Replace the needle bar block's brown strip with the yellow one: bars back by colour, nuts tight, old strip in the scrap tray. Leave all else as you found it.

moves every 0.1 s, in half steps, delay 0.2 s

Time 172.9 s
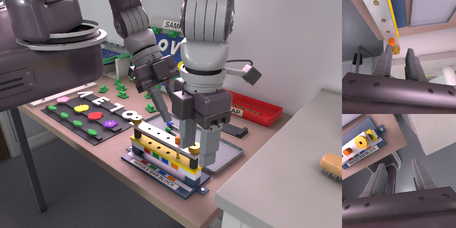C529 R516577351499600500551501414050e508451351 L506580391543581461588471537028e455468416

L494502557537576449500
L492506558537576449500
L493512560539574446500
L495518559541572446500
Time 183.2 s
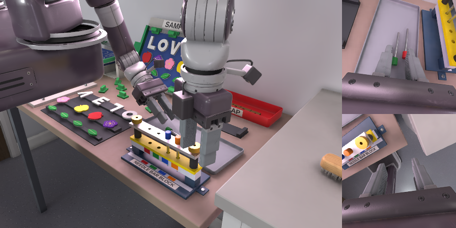C529 R516577351499600500551501414050e508451351 L502607428557557441429498430028e443511449

hold
hold
L498508501
L498518501500498500497
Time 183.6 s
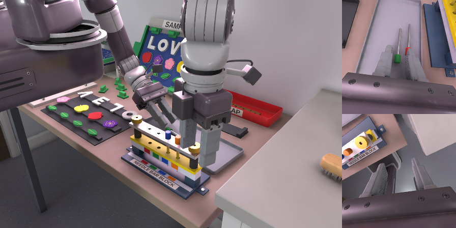C529 R516577351499600500551501414050e508451351 L502608428557558442429500430028e443512448

L496522499
L496520499499498498500
hold
L498502501
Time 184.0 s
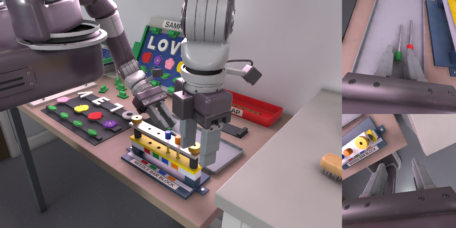C529 R516577351499600500551501414050e508451351 L502613428558557442429500429025e443517448

hold
hold
L497500499501500502484
hold
hold
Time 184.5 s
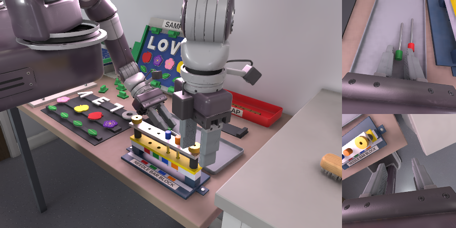C529 R516577351499600500551501414050e508451351 L502613428558557442430500429014e443517448

hold
L496498499500500500495
hold
L498494501
L498482501
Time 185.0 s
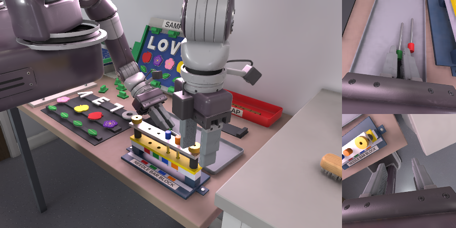C529 R516577351499600500551501414050e508451351 L502613428558557442430500429013e443517448

L497464499498498501500
L496434489488486515500
L495410479475470532500
L493400467462454549500
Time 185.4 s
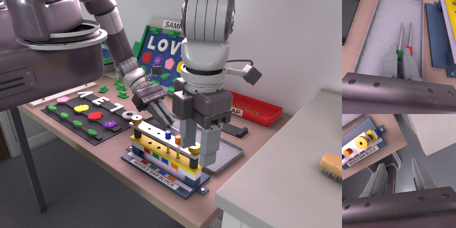C529 R516577351499600500551501414050e508451351 L502605428558558443433494426013e443508448

L490404459451440561500
L491406455447434567500
L491406455447430567500
L489410455449426566500
